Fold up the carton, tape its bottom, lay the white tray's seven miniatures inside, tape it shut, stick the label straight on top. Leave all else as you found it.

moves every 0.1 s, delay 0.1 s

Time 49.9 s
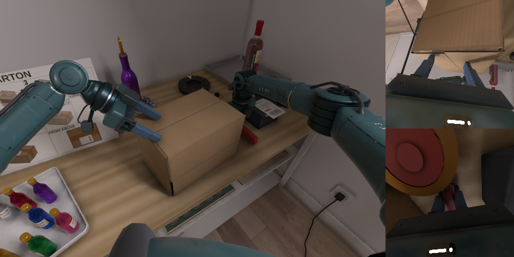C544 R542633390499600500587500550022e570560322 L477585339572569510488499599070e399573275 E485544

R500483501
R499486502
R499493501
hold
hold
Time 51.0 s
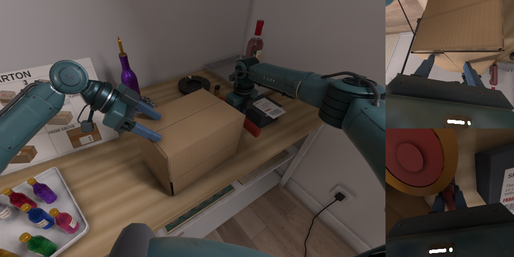C544 R542621389500600500587500549022e574555322 L478584339572569509488499599070e399573275 E485544

R507465481492514512500
R508468475488520517500e534490487
R508470473486524520500
R509470472486525521500
R510470472486526522500
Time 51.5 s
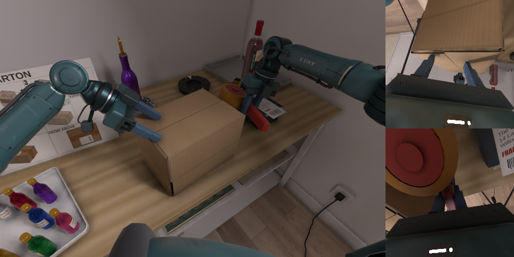C544 R545604378475596488594527521022e590549317 L477585339572569509488499599070e399573275 E485544

R510470473485526522500
R509469474485525521500
R509469476486525521500
R510467477486525521500
R510465478486526522500
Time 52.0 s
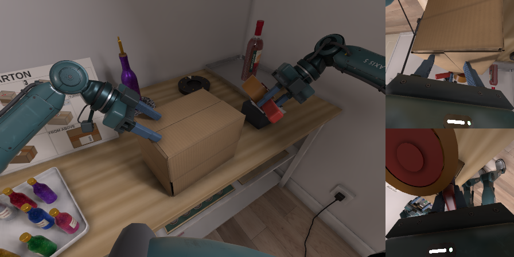C544 R551586362430571488569561461022e611548300 L478585339572569509488499599070e399573275 E485544

R508464481486526521500
R507462485486525521500
R502460495486525521500
R493461509486525521500
R485468522487525520500
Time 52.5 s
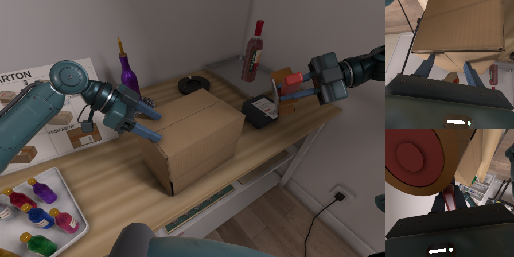C544 R554566355408537513514562423022e625542277 L477585339572569509488499599070e399573276 E485544

R481477532487525520500
R480484538487525520500
R478488540486525520500
R479490539487525520500
R479490540487526520500
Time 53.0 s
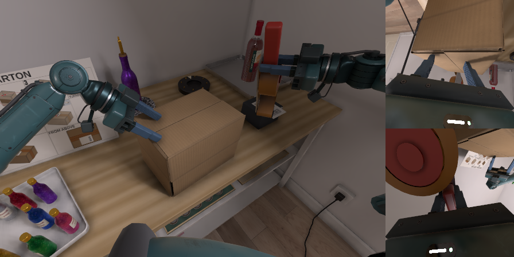C544 R544554373414509550455532416022e625543278 L477585339572569509488499599070e399573275 E485544

R482494537487524518500
R484501531488521516500
R487507525490518514500
R493506516493512509500
R498502507498505504500
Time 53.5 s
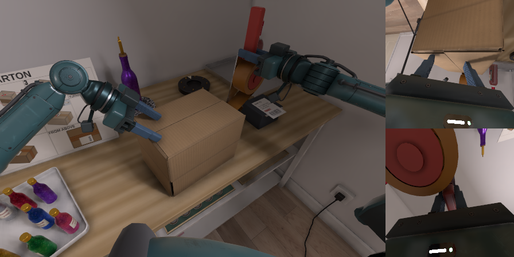C544 R535554389438500578422494438022e619555288 L477585339572569510488499599070e399573275 E485544

R500499502
hold
R499500501500500499500
hold
R497500498
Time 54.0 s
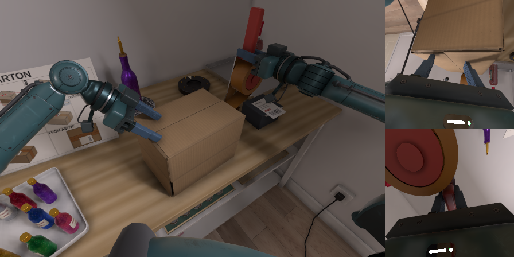C544 R536555390440500580420493440022e617558289 L477585339572569510488499599070e399573275 E485544

R489501493502500498500
R484501490502500497500
R486501492
R491500494501499499500
R492500495
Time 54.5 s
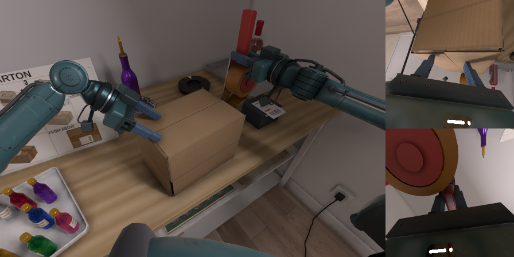C544 R530555386440500580420496440022e616560289 L478585339572569509488499599070e399573275 E485544

R493500496
hold
R497500499
hold
hold
R496491498
